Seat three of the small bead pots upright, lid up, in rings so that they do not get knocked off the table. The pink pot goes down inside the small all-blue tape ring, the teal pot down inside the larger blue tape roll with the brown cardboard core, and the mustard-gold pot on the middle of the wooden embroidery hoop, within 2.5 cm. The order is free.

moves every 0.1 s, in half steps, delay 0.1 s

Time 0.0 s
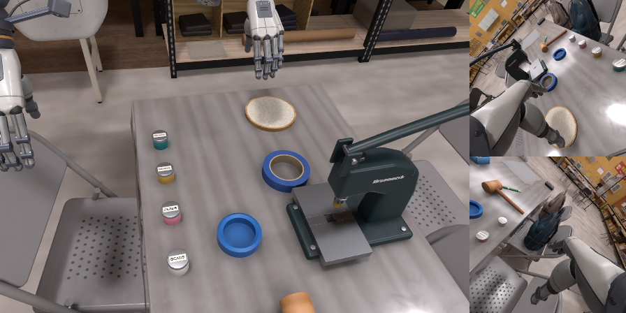C546 R424599353500600499525499403096t515488623i521606624m504606625r487607622l472604602e350561388 L519612439500600501475499597096t515512623i521394624m504394625r487393622l472396602e487599510

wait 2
Li501500500r500511501l500502501
Li502500500m501500500r500542494l502524507
Lm502500500r502564467l506554496
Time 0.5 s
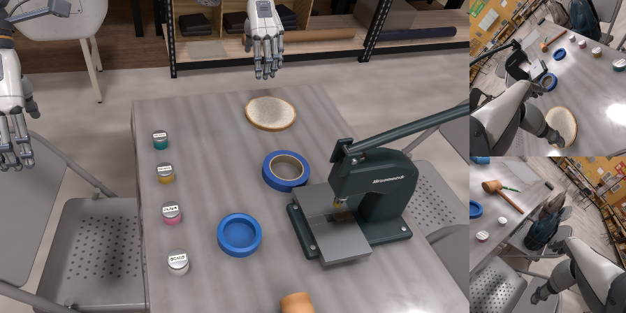C546 R424599353500600499525499403096t515488623i521606624m504606625r487607622l472604602e350561388 L519612439500600501476499597096t515512623i522395624m504394625r487399622l472397603e487599510

Li502500500r503552448l507562468
Lr502524454l504539454
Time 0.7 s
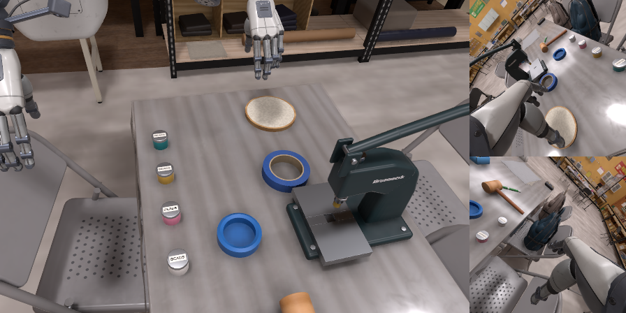C546 R424599353500600499525499403096t515488623i521606624m504606625r487607622l472604602e350561388 L519612439500600501475499597096t515512623i523395624m505394625r488448604l476435606e487599510

Lr501504475l502512462
Ll500499485
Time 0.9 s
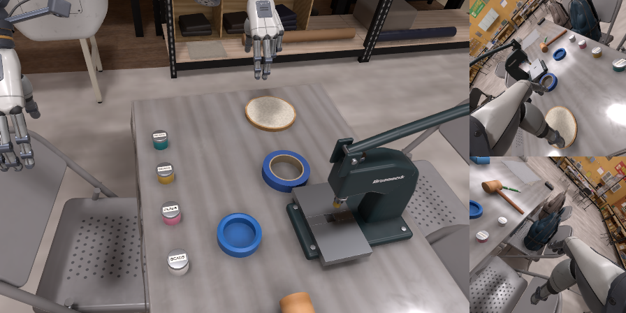C546 R424599353500600499525499403096t515488623i521606624m504606625r487607622l472604602e350561388 L519612439500600501475499597096t515512623i524395624m506394625r490460575l478462577e487599510

Lt500499500i500501500m500501500r500500496l501500495
L493502496500502500500t500488501i500515501m500512500r500500498l500500497
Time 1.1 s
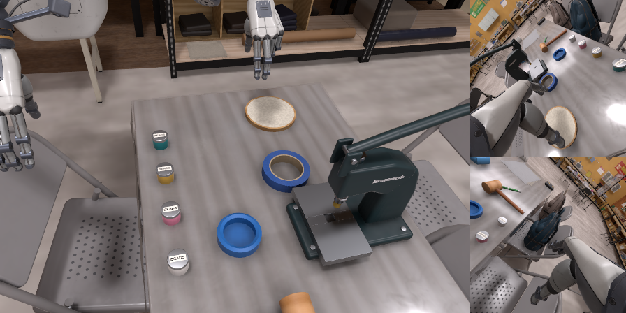C546 R424599353500600499525499403096t515488623i521606624m504606625r487607622l472604602e350561388 L519612439500600501475499597096t515512623i524395624m506394625r490460568l478461562e487599510

L482506490500504500500
L463512478500506500500t500486501i500513500m500512500l500500499
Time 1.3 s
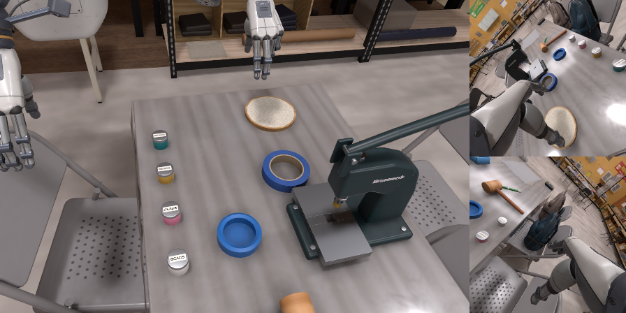C546 R424599353500600499525499403096t515488623i521606624m504606625r487607622l472604602e350561388 L518612439500600501476499597089t515506624i524403626m506400625r490460566l478461560e487599510

L444518465500508500500t500487500i500511500m500512500
L428524456500510500500t500487500i500510500m500512500
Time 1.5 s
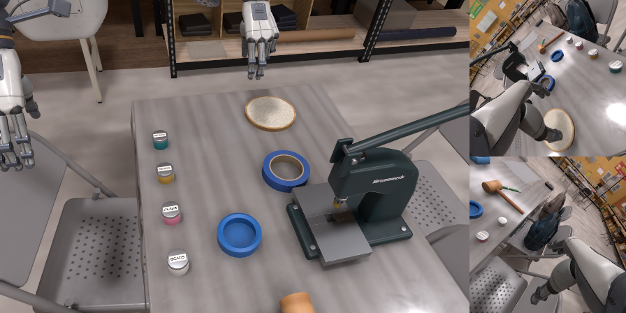C546 R424599353500600499525499403096t515488623i521606624m504606625r487607622l472604602e350561388 L513614436500600501479499598075t515498624i524411625m506407625r490460566l478461560e487600510

L414528449500510500500t500494500i500505500m500511500
L410528446500508500500t500495500i500503500m500505500
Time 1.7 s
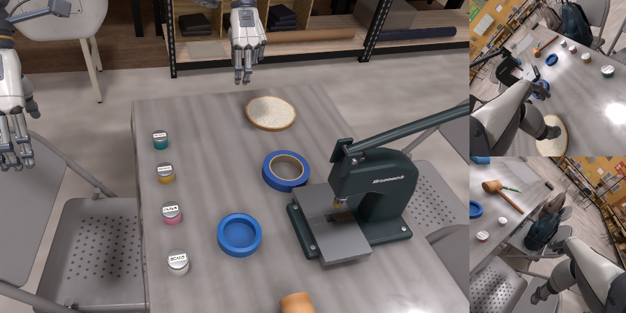C546 R424599353500600499525499403096t515488623i521606624m504606625r487607622l472604602e350561388 L505617431500600501483499598059t515490624i524418625m506415625r490460566l478461560e487600509

L409528443499508502500t500496500i500502500
L407530443497510501500t501485499i499508500m500505499r500499498l501500498
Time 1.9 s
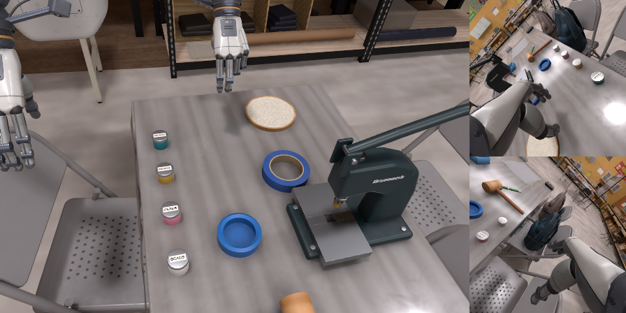C546 R424599353500600499525499403096t515488623i521606624m504606625r487607622l472604602e350561388 L495620425500600501486499599055t515489624i524418625m506419625r490460566l478461560e489600507

L407530443498510499500t500496500i500503500m500503500r500499500l501500500
L410530446500510500500t500502500i500499500m501500500
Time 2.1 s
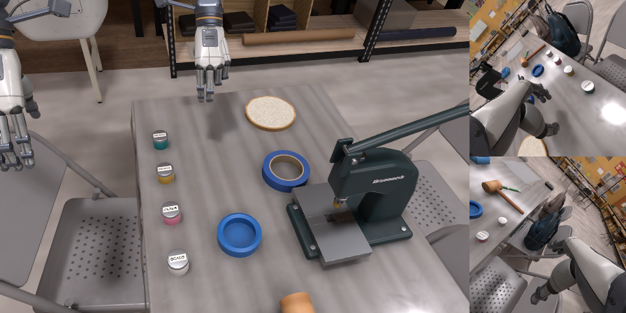C546 R424599353500600499525499403096t515488623i521606624m504606625r487607622l472604602e350561388 L487622420500600501489499599050t515484624i524421625m506419625r490460566l478461559e490599505

L416532448500508500500r500500501l500500501
L428536456499508502500e508516442
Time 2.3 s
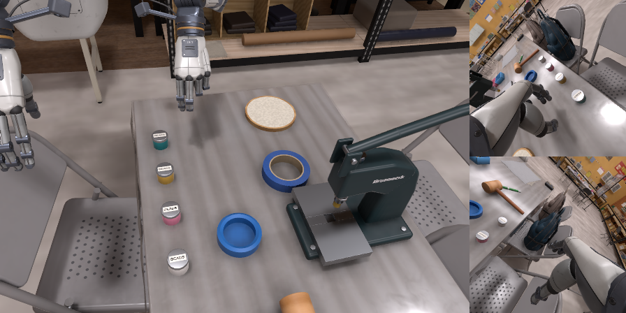C546 R424599353500600499525499403096t515488623i521606624m504606625r487607622l472604602e350561388 L477625414501600501493499600045t515482624i524422625m506421625r490459566l479461559e494597500

L448538466497508501500t500502500
L466536476497508501500
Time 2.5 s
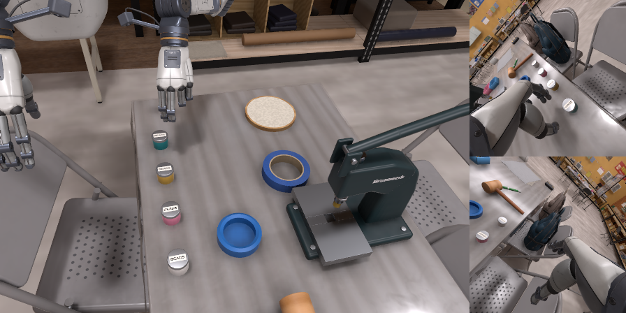C546 R424599353500600499525499403096t515488623i521606624m504606625r487607622l472604602e350561388 L469629409500600501496499600051t515486624i524420625m507420625r490459566l479461560e495598493

L485530489498508499500
L497520497
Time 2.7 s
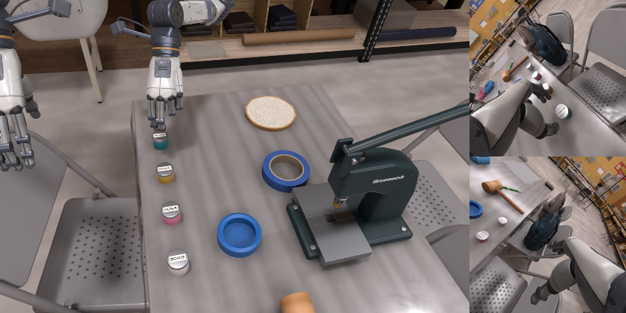C546 R424599353500600499525499403096t515488623i521606624m504606625r487607622l472604602e350561388 L464634406500600500499500600052t515486624i524420625m507420625r490459566l479461560e493602490

L499508502500502500500
hold
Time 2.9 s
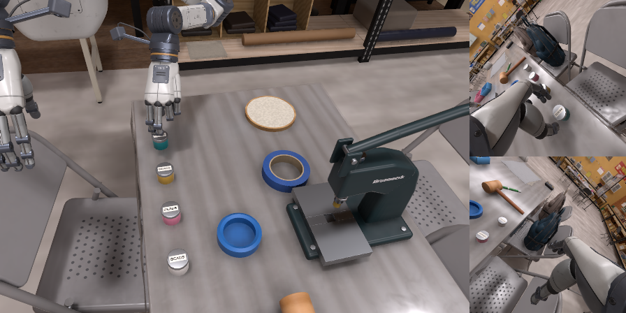C546 R424599353500600499525499403096t515488623i521606624m504606625r487607622l472604602e350561388 L464635406500600500501500600052t515486624i524420625m507420625r490459566l479461560e493602490

L502500501
hold
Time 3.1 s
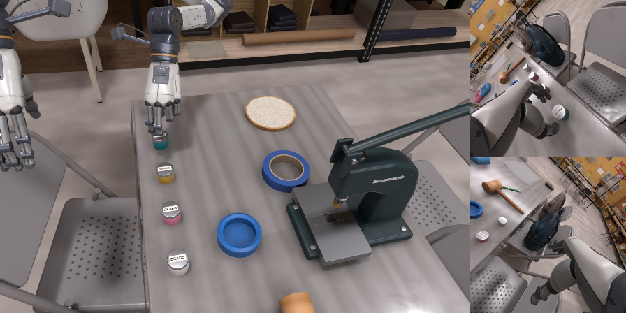C546 R424599353500600499525499403096t515488623i521606624m504606625r487607622l472604602e350561388 L464635406500600500501500600052t515486624i524420625m507420625r490459566l479461560e493602490

L501506498
L497518495
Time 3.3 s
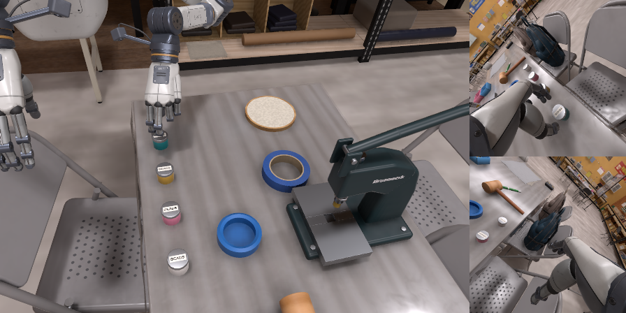C546 R424599353500600499525499403096t515488623i521606624m504606625r487607622l472604602e350561388 L464636406500600500501500600052t515486624i524420625m507420625r490459566l479461560e493602490

L497534495
L497546497
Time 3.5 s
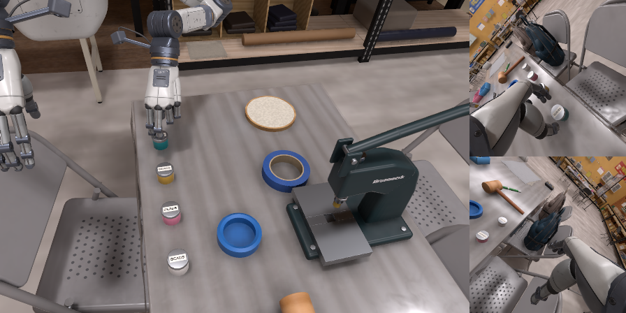C546 R424599353500600499525499403096t515488623i521606624m504606625r487607622l472604602e350561388 L464638406500600500501500600052t515486624i524420625m507420625r490459566l479461560e492603490

L498544499
L500534500
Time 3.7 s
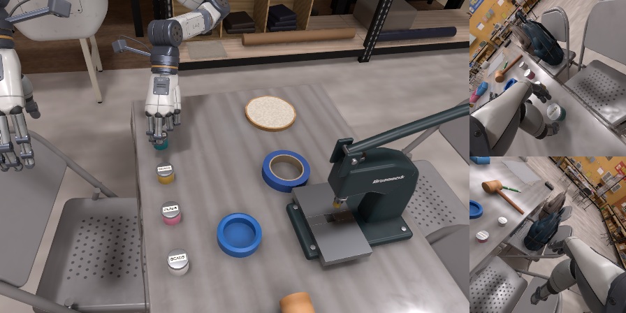C546 R424599353500600499525499403096t515488623i521606624m504606625r487607622l472604602e350561388 L463643405500600500501500600052t515486624i524420625m507420625r490459566l479461560e491605491

L500518500
L500506500499500502500
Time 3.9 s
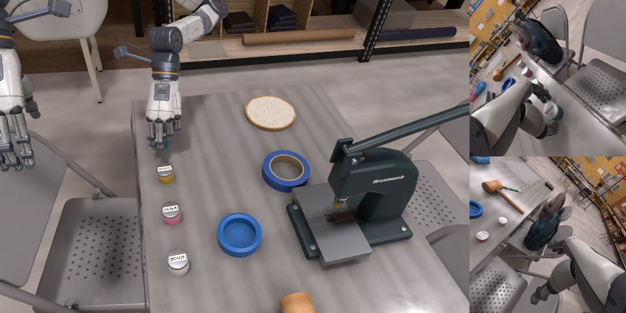C546 R424599353500600499525499403096t515488623i521606624m504606625r487607622l472604602e350561388 L464647405500600500501500600052t515486624i524420625m507420625r490459566l479461560e490606492

hold
hold
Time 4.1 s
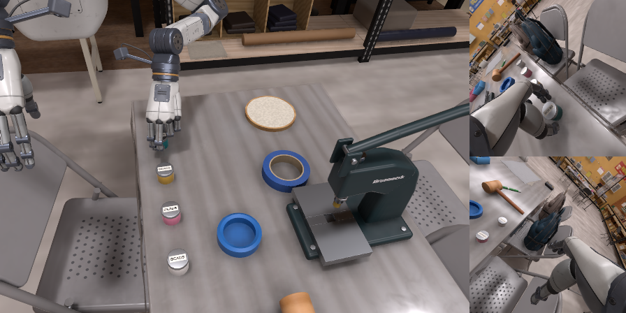C546 R424599353500600499525499403096t515488623i521606624m504606625r487607622l472604602e350561388 L463647405499600500501500600052t515486624i524420625m507420625r490459566l479461560e490606492

Lt500498500i500501500m500501500
Lt500495500i500505500m500505500
Lt500495500
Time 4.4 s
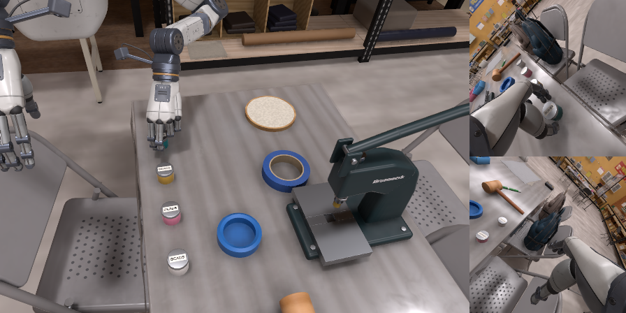C546 R424599353500600499525499403096t515488623i521606624m504606625r487607622l472604602e350561388 L464647405499600500501500600051t515486624i524420625m507420625r490459566l479461560e490606492

Lt500495500i500505500m500505500
Lt500496500i500505500m500505500
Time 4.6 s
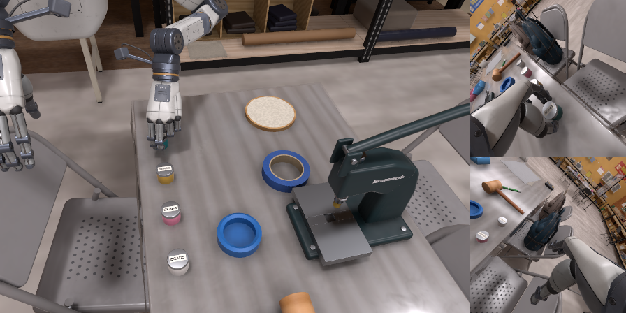C546 R424599353500600499525499403096t515488623i521606624m504606625r487607622l472604602e350561388 L464647405499600500501500600043t515482624i524424625m507424625r490459566l479461560e490606492

Lt500496500i500505500m500505500
Lt500496500i500505500m500505500
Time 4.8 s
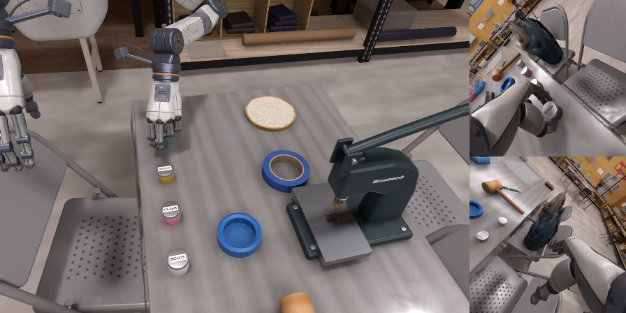C546 R424599353500600499525499403096t515488623i521606624m504606625r487607622l472604602e350561388 L464647405499600500501500600038t515480624i524427625m507427625r490459566l479461560e490606492

Lt500496500i500505500m500505500
Lt500501500i500501500m500505500
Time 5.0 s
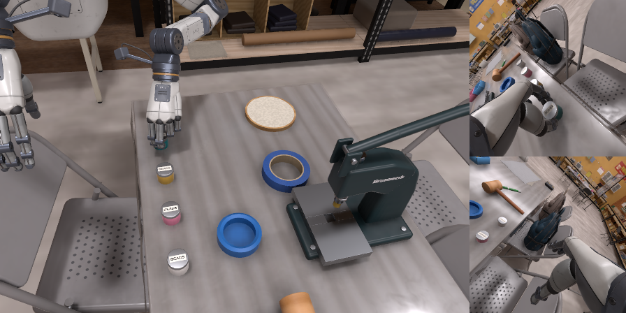C546 R424599353500600499525499403096t515488623i521606624m504606625r487607622l472604602e350561388 L464647405499600500501500600034t515479624i524429626m507429625r490459566l479461560e490606492

Lt500499500i500501500m500501500
Lt500491498i499504499m499502499r500500499l500500499
Lt501484497i499507498m499504498r500500497l501500497
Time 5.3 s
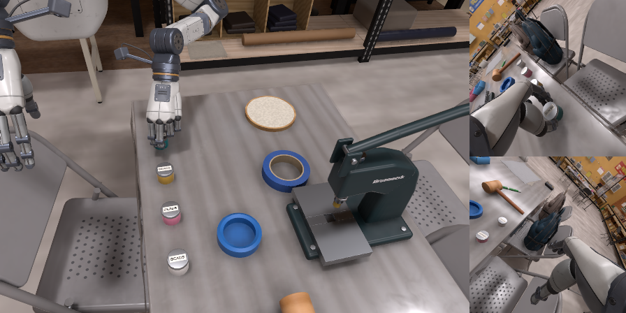C546 R424599353500600499525499403096t515488623i521606624m504606625r487607622l472604602e350561388 L464647405499600500501500600034t515480625i524430626m507431626r490459566l479461560e490606492

Lt501486497
L498492499i499507498m500506498r500500497
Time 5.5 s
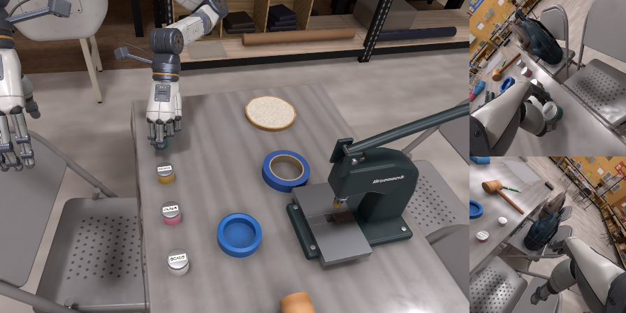C546 R424599353500600499525499403096t515488623i521606624m504606625r487607622l472604602e350561388 L464647405499600500501500600032t515477624i523430625m506431625r490459565l479461559e490606492

L498478499i499508498r500500497l501500497
L507456498500494500500t501487497
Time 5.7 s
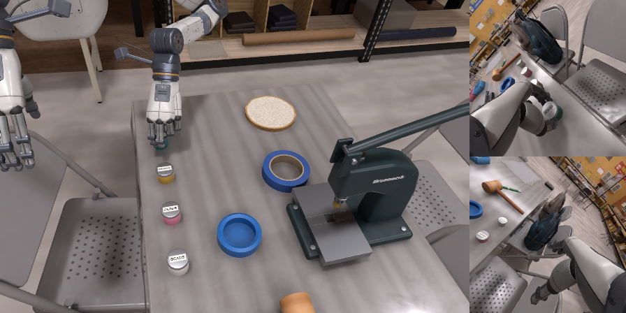C546 R424599353500600499525499403096t515488623i521606624m504606625r487607622l472604602e350561388 L463646405499600500501500600031t515477624i524430625m506431625r490460563l479461557e490606492

L516434497500484500500r500500497
L539430490500476500500r500500497l500500498
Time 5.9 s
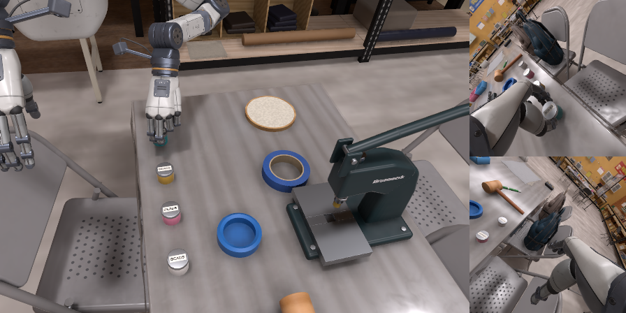C546 R424599353500600499525499403096t515488623i521606624m504606625r487607622l472604602e350561388 L464642405500600500499500600031t515477624i523431625m506432625r490460561l479461555e491605491

L571440483500472500500t501486497i499509498m500506498l500500498
L593462478500470500500t502485497m500507498r500499497
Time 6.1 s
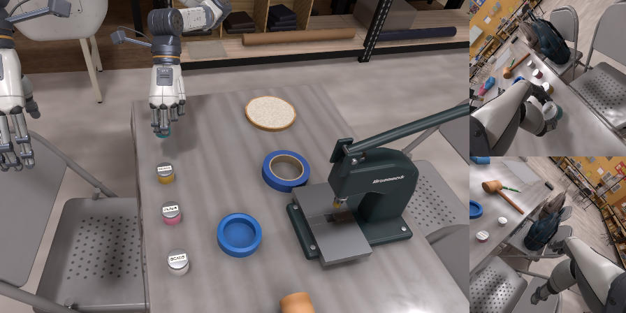C546 R424599353501600499525499403096t515488623i521606624m504606625r487607622l472604602e350561388 L468634404500600500490500600031t515477624i523431625m506432625r490460560l479461554e493603489

L604482477500468500500t502484496l500499498
L607494476500466500500
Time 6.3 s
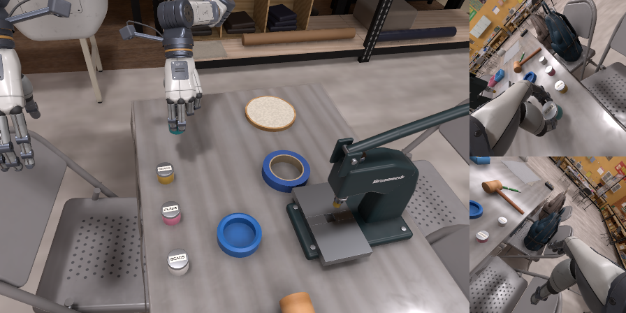C546 R424599353501600499525499403096t515488623i521606624m504606625r487607622l472604602e350561388 L478630402500600500479500598031t515477624i524431625m506432625r490460558l479461553e495601487

L609498474501466498500t502483496i499510498r499499499
L609500476499466497500l500499499
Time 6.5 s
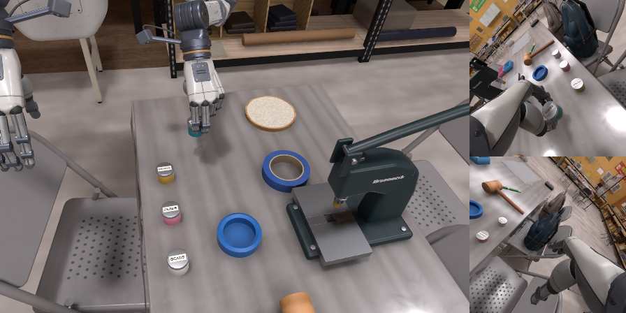C546 R424599353501600499525499403096t515488623i521606624m504606625r487607622l472604602e350561388 L489629399499600500467500594031t515477624i524431625m506432625r491459557l479460552e496600486

L609500476499466497500r499499499
L607500476498466499500
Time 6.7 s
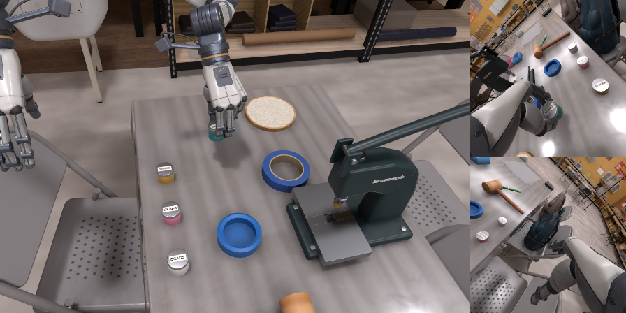C546 R424599353501600499525499403096t515488623i521606624m504606625r487607622l472604602e350561388 L504629396500600500452500588031t515477624i524431625m506432625r490458557l478459551e496599481

L607500476500466500500
L604502477501466498500
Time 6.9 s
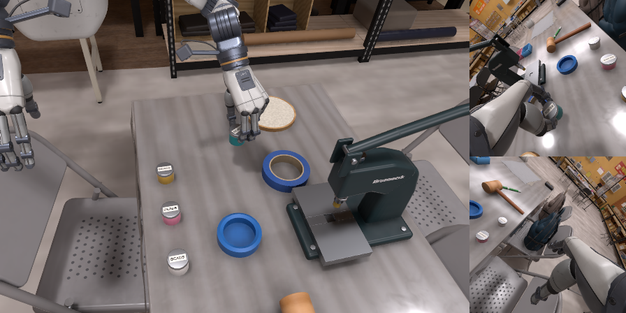C546 R424599353500600499525499403096t515488623i521606624m504606625r487607622l472604602e350561388 L516629393499600500441499581031t515477624i524431625m506432625r490458556l478459551e497598477

L602504478499468497500
L586508480499470497500
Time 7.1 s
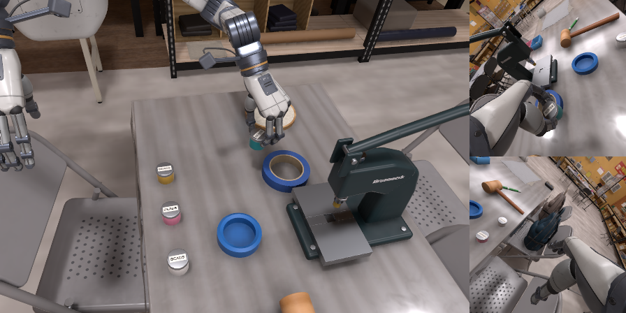C546 R424599353500600499525499403096t515488623i521606624m504606625r487607622l472604602e350561388 L525629391499600501434499575031t515477624i524431625m506432625r490458556l478459551e497598473

L570514485501470498500
L548520488501470498500
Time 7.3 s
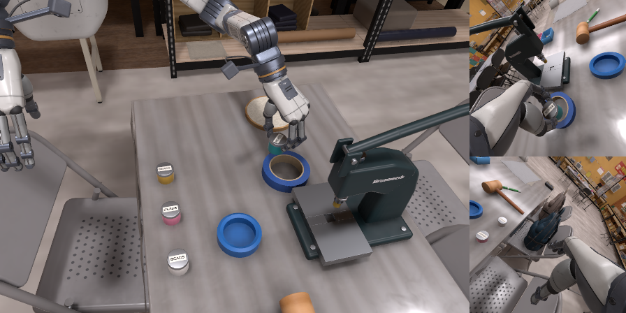C546 R424599353500600499525499403096t515488623i521606624m504606625r487607622l472604602e350561388 L536630388499600500424499565031t515477624i524431625m506432625r490458556l478459551e496597465

L523522493499474497500
L505518497499482496500
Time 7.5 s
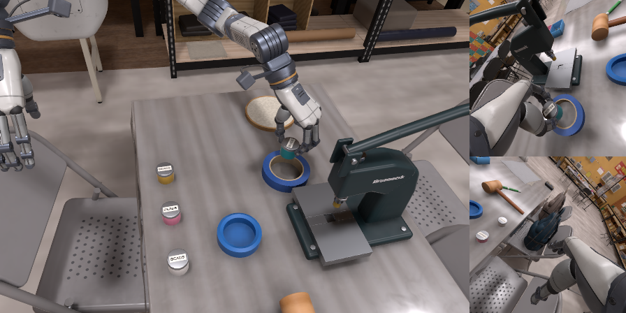C546 R424599353500600499525499403096t515488623i521606624m504606625r487607622l472604602e350561388 L540632387499600500419499558031t515477624i524431625m506432625r490458556l478459551e496597463

L500508500
hold
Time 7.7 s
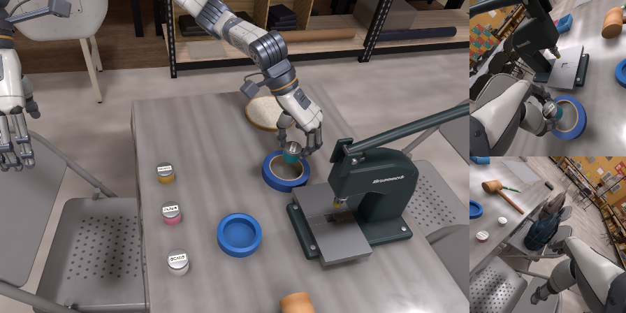C546 R424599353500600499525499403096t515488623i521606624m504606625r487607622l472604602e350561388 L541634387500600500414500552031t515477624i524431625m506432625r490458556l478459551e495598462

L500500500500500500500
hold
L498506499
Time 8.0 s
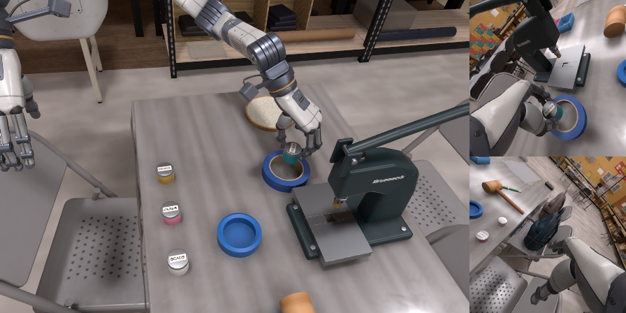C546 R424599353500600499525499403096t515488623i521606624m504606625r487607622l472604602e350561388 L541634387500600500414500551031t515477624i524431625m506432625r490458556l478459551e495598462

L497514497
L497526497
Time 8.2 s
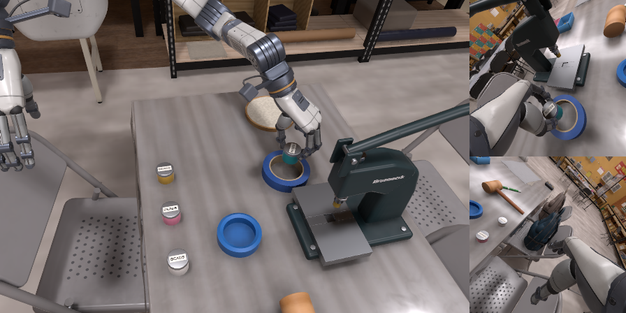C546 R424599353500600499525499403096t515488623i521606624m504606625r487607622l472604602e350561388 L541635386500600500414500551031t515477624i524431625m506432625r490458556l478459551e494599462

L495538496
L495540496
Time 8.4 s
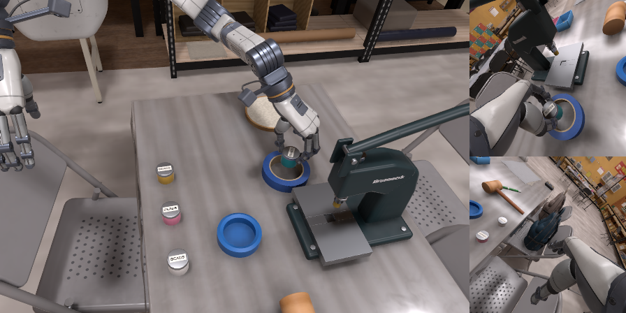C546 R424599353500600499525499403096t515488623i521606624m504606625r487607622l472604602e350561388 L541638386500600500414500551031t515477624i524431625m506432625r490458556l478459551e494599462

L498538499
L500530500
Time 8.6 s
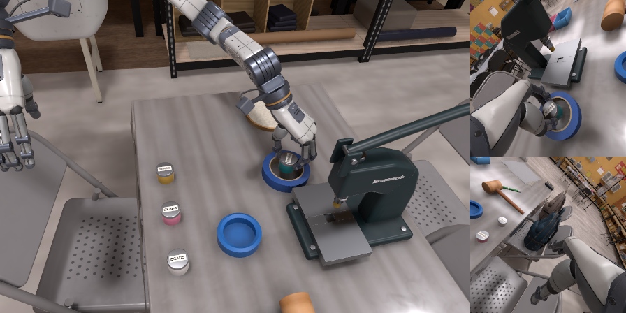C546 R424599353500600499525499403096t515488623i521606624m504606625r487607622l472604602e350561388 L540644386500600500414500551031t515477624i524431625m506432625r490458556l478459551e492601461

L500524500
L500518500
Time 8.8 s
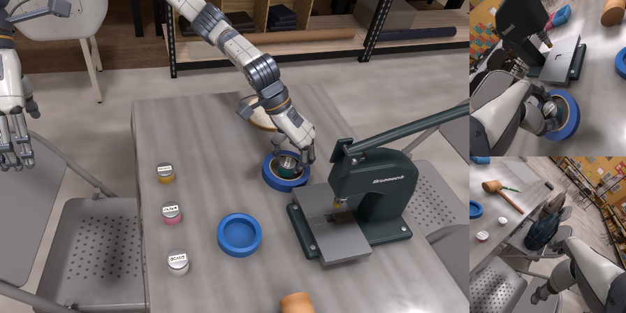C546 R424599353500600499525499403096t515488623i521606624m504606625r487607622l472604602e350561388 L540646386500600500414500551031t515477624i524431625m506432625r490458556l478459551e492602461

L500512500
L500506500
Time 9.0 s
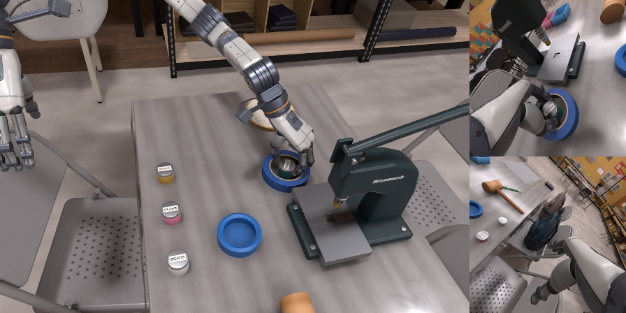C546 R424599353500600499525499403096t515488623i521606624m504606625r487607622l472604602e350561388 L540648386500600500414500551029t515476624i524430626m506435624r490458556l478459551e492602461

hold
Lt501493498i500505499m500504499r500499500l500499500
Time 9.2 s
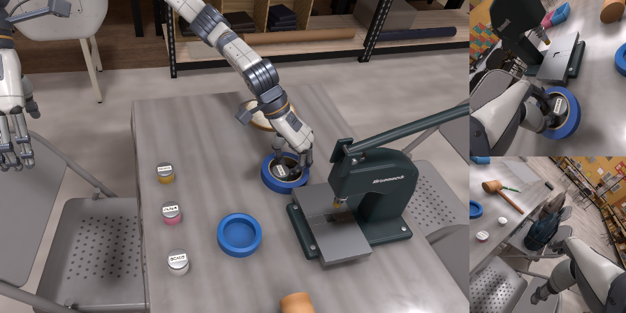C546 R424599353500600499525499403096t515488623i521606624m504606625r487607622l472604602e350561388 L540648386500600500414500551009t516462621i523439624m506438623r490458556l478459551e491602461

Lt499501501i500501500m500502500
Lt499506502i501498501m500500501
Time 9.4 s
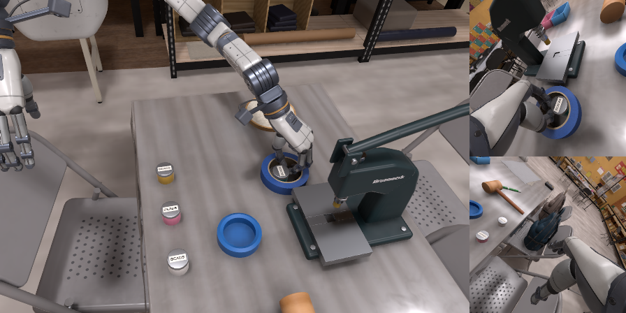C546 R424599353500600499525499403096t515488623i521606624m504606625r487607622l472604602e350561388 L540648386500600500414500551004t517459620i523442623m506440623r490458556l478458551e491602461

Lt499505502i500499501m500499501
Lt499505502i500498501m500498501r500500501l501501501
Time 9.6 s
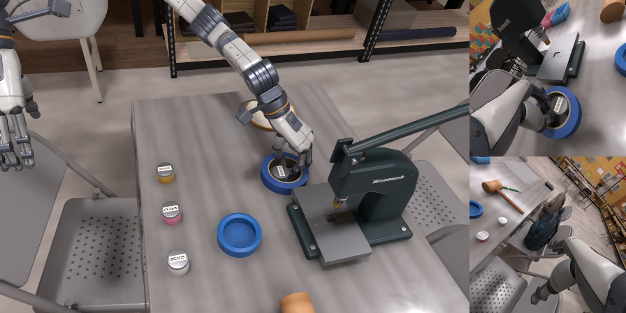C546 R424599353500600499525499403096t515488623i521606624m504606625r487607622l472604602e350561388 L540648386500600500414500551008t516463622i523440624m506440623r490457556l478458551e491602461

Lt500509502i500493501m500493501r500501502l500500503
Lt500514502i501487501m500488502r500501505l501502506
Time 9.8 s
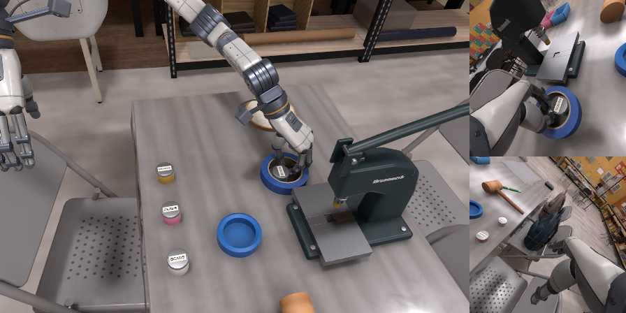C546 R424599353500600499525499403096t515488623i521606624m504606625r487607622l472604602e350561388 L540648386500600500414500551014t515467623i523439624m506438624r490458557l478459552e491602461

Lt500514501i501487501m500488501r500502508l501502507
Lm500489501
